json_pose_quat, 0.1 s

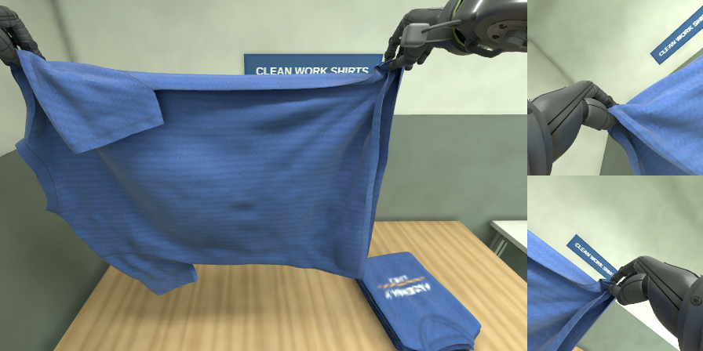R 572 -207 788, 64 0 -77, 77 0 64, 0, tips 16 44 100, 19 55 107, 3 45 102, -10 44 102, -24 45 92. L 567 357 790, 57 0 -82, -82 -1 -57, 0, tips 13 -37 104, 19 -44 106, 3 -41 105, -10 -39 102, -23 -39 92. Base. Head 0 29. Camera 144 1 829, 88 0 -48, 0 -100 0
{"right": {"position": [0.572, -0.207, 0.788], "rotation": [0.240, 0.665, 0.665, 0.240], "gripper": 0.000, "thumb": [0.016, 0.044, 0.100], "index": [0.019, 0.055, 0.107], "middle": [0.003, 0.045, 0.102], "ring": [-0.010, 0.044, 0.102], "little": [-0.024, 0.045, 0.092]}, "left": {"position": [0.567, 0.357, 0.790], "rotation": [0.211, -0.677, 0.673, -0.211], "gripper": 0.000, "thumb": [0.013, -0.037, 0.104], "index": [0.019, -0.044, 0.106], "middle": [0.003, -0.041, 0.105], "ring": [-0.010, -0.039, 0.102], "little": [-0.023, -0.039, 0.092]}, "base": [0.000, 0.000, 0.000], "head": [0.001, 0.500]}

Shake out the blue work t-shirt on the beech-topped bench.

{"right": {"position": [0.579, -0.207, 0.824], "rotation": [0.241, 0.664, 0.665, 0.242], "thumb": [0.019, 0.070, 0.080], "index": [0.016, 0.025, 0.092], "middle": [0.003, 0.040, 0.100]}, "left": {"position": [0.574, 0.357, 0.824], "rotation": [0.212, -0.677, 0.672, -0.212], "thumb": [0.020, -0.076, 0.076], "index": [0.014, -0.016, 0.090], "middle": [0.004, -0.029, 0.098]}, "head": [0.002, 0.501]}
